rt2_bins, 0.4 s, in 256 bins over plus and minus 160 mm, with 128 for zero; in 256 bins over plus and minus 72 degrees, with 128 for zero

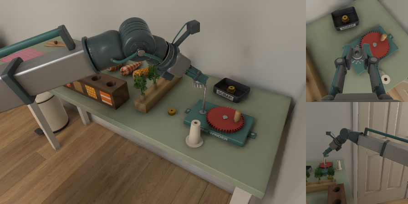R 687 -606 173, 65 -40 -65, -53 -85 0, 21. Base. Camera 208 -781 492, 63 45 -63, 53 -84 -7

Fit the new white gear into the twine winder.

0 135 124 127 128 128 127 221 128 128 128
